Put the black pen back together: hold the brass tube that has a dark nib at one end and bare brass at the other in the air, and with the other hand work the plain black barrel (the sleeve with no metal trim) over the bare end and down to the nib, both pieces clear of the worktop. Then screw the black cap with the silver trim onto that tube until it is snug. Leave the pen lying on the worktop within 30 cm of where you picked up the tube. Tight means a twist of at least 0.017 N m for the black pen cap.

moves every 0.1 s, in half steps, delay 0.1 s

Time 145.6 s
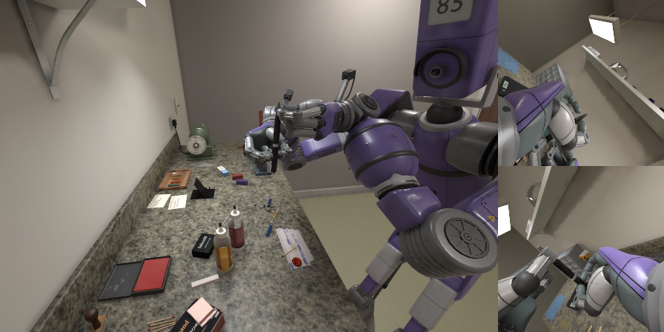C524 R512541353535525410407497463001t518534606i519556607m507546563r490544556e539581457 L510518356400493504504501600009t517470606i518436608m507456574r490460566e575567322

L500502500
Li500505500
Li500505500
Lt500499500i500505500
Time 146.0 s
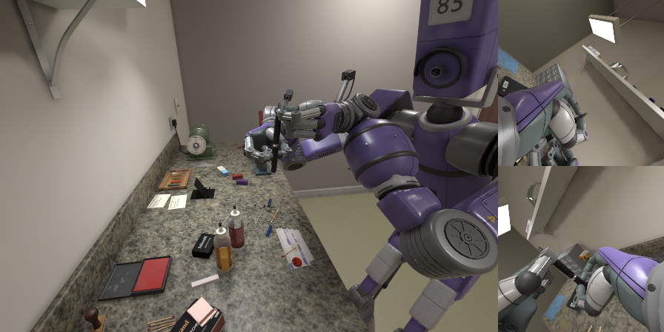C524 R512541353535525410407497463001t518534606i519556607m507546563r490544556e539581457 L510518355400493504504501600002t517465606i518441608m507456574r490460566e575567322

Lt500498500i500505500
Lt501500499i501502498r500500499
Lt501495497i501505496m500500498r500500497
Lt501491495i502508494m500500497
